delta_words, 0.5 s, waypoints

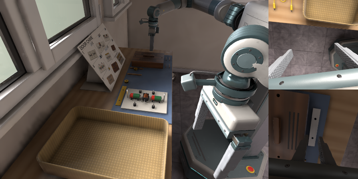R 130 530 1231, 0 100 0, 18 0 98, 30. L 185 376 259, 0 100 0, -6 0 100, 128. Base. Camera 1351, 0 60 80, 100 0 0

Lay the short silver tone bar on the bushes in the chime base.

R left 1 down 50 near 2 L right 0 tipaway 0 B500500500
